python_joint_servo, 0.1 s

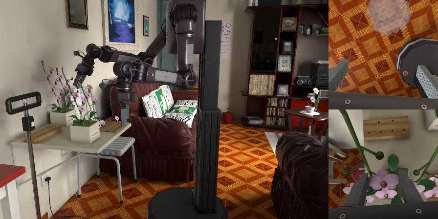R joints 37 0 -42 74 4 -84 51, 645 -9 345, 49 -12 -86, -27 -96 -1, 47. L joints -5 -3 37 110 3 -104 -40, 342 440 252, 0 0 -100, 0 -100 0, 110. Torso joints 913. Base. Camera 246 1493 542, -6 -97 -23, -100 6 0
right.servo_j([0.653, -0.005, -0.738, 1.291, 0.075, -1.474, 0.897])
right.gripper.move(0.047)
left.servo_j([-0.088, -0.052, 0.651, 1.922, 0.051, -1.820, -0.703])
left.gripper.move(0.110)
torso.move(0.913)
base.move(0.000, 0.000, 0.000)

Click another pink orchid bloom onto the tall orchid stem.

right.servo_j([0.652, -0.006, -0.742, 1.284, 0.077, -1.466, 0.899])
right.gripper.move(0.040)
